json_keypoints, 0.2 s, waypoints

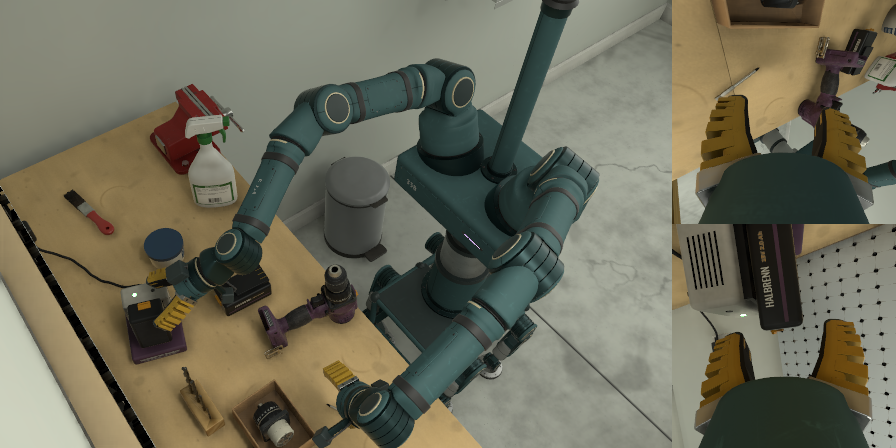R 864 -110 153, 80 -29 -53, 34 94 0, 68. L 685 238 127, -9 -60 -79, -10 -79 61, 65. Camera 998 565 1234, -39 -46 -80, -79 61 3
{"right": {"points": [768.4, -75.4, 216.3, 849.6, -151.4, 153.2, 879.3, -68.2, 152.9]}, "left": {"points": [695.8, 310.4, 222.0, 680.8, 204.6, 152.9, 689.1, 271.0, 101.2]}}

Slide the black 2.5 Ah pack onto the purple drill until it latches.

{"right": {"points": [768.2, -75.8, 217.0, 849.7, -151.2, 153.9, 878.9, -68.9, 153.7]}, "left": {"points": [695.6, 310.5, 222.1, 680.7, 205.2, 152.6, 688.8, 270.7, 101.7]}}
